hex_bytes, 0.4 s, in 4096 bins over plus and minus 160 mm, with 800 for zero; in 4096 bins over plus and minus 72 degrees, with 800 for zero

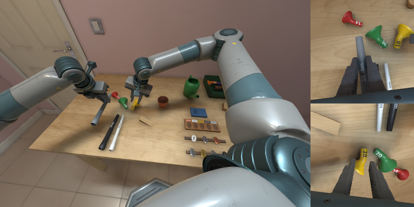R -121 448 455, -28 93 22, -92 -33 22, 31. L -279 412 424, 2 92 40, 100 0 -5, 18. Base. Head -26 46. Camera 547, 0 72 69, 100 0 0

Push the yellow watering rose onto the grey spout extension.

80C80984A7FF7FF7F6C18800800800800800800FFF800800800800800
